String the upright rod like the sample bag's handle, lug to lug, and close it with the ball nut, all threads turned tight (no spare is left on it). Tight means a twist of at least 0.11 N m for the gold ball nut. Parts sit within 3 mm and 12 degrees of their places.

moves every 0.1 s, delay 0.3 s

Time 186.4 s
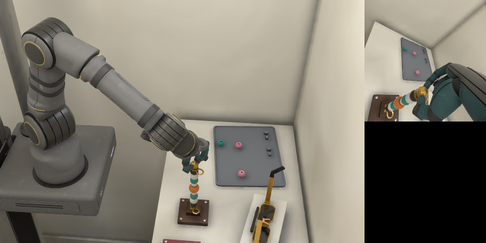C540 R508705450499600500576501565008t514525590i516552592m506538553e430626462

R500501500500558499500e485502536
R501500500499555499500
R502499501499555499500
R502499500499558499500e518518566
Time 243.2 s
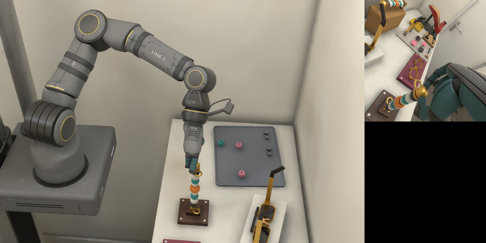C540 R507706450500600500485500401009t512524591i515553592m505538553e440647516

Rm500500505
Rt501500499m500500505
Rm500500505
hold
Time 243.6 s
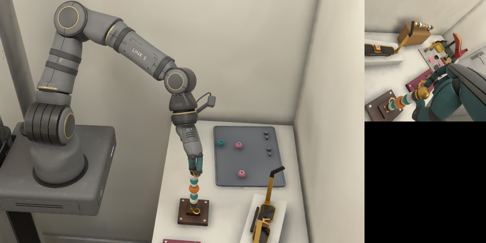C540 R507706450500600500523500403016t513519591i515559592m505537556e432640512

hold
Rt501500500m500500501
Rt501505500i500495500m500500501
R500499498
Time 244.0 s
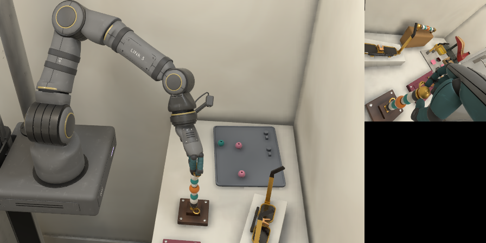C540 R507706450500600500524500403016t513519591i514559592m505537561e432640512

Ri501494500
Ri501494500
Ri500499499
Rt500505497i501493496m500500499
Rt501513494i502487492m500500497
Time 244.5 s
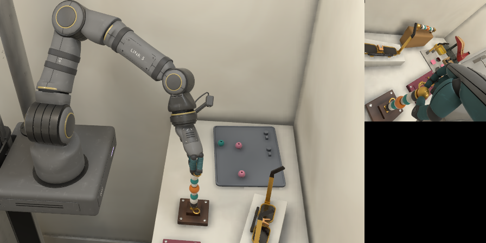C540 R507706450500600500524500403010t514523591i514555592m505537562e432640512

Rt502518490i504482488
Ri504483489m500500497
Rt502519490i504481489m500500497
hold
Rm500500497
Ri504481488
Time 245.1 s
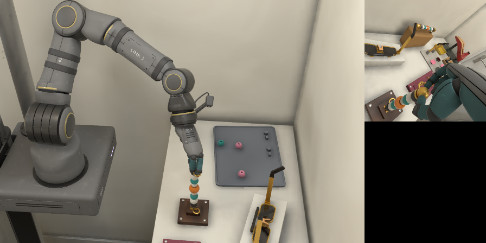C540 R507706449500600500524500403007t514525590i515552591m506537558e432640512

hold
Rm500500498
hold
hold
Rm500501498
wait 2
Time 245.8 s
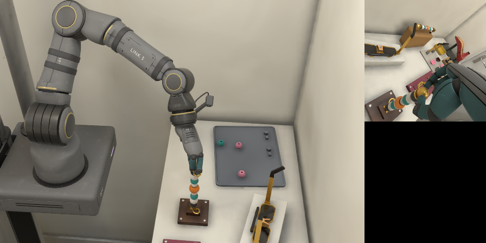C540 R507706449500600500524500403007t514525591i515552592m506538553e432640512

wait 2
R501500499500506500500
R501500500500518500500
R501500500500529500500
R500500500500536501500
R500500499500532501500t505519489
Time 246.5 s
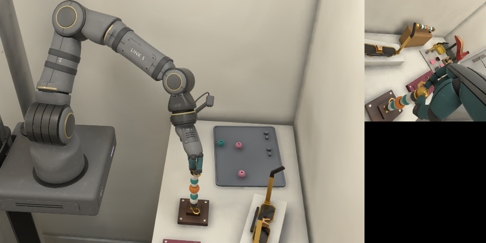C540 R507706450500600500518500402008t514525591i515552592m506538553e434641513

R500500499500522501500
R500500499500511500500
hold
R500500499
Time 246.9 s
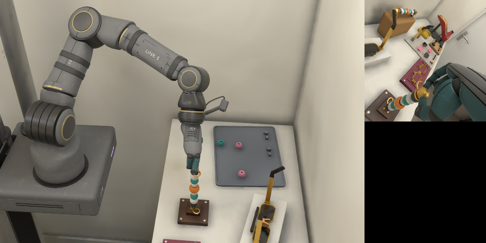C540 R507706450500600500487500401007t511525591i515552592m506538553e441647516

hold
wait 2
R500500500500508500500
R500500500500515500500
R500500499500515500500
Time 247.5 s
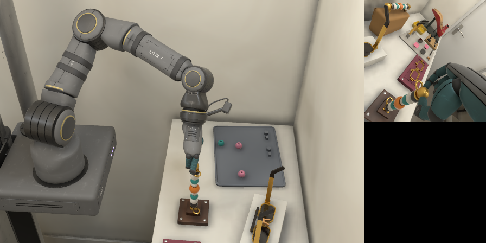C540 R507706450500600500481500402007t511525591i515552592m506538553e443649516

hold
Rt506520488
hold
hold
